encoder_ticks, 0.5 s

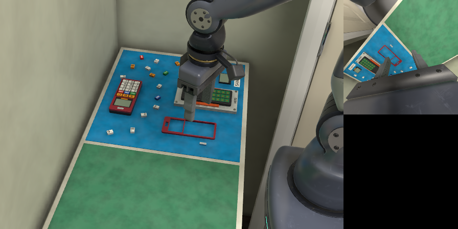R joints 18 12 115 1 53 7, 341 -90 154, 1 1 -100, 43 90 1, 60. Torso joints 537. Base. Camera 318 643 772, 8 -74 -66, -99 -15 5
2256,2180,3359,2055,2651,2126,60,537,0,0,2048

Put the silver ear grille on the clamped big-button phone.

2343,2206,3364,2046,2618,2050,60,537,0,0,2048
